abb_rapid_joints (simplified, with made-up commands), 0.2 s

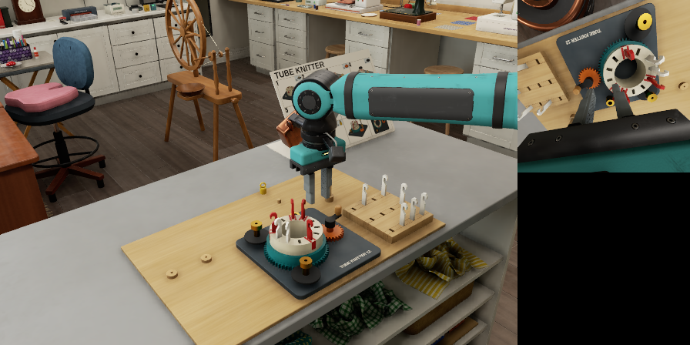R joints -23 -7 102 0 85 30, 548 204 147, -1 0 -100, 13 99 0, 30. Camera -82 839 674, 71 -54 -46, -63 -78 -5
MoveAbsJ [-22.6,-6.6,101.6,0.3,85.3,30.1], v10, fine, tool0;
g_MoveTo 30.0;

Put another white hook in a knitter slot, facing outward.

MoveAbsJ [-15.8,-7.9,103.9,0.0,83.9,-5.9], v300, fine, tool0;
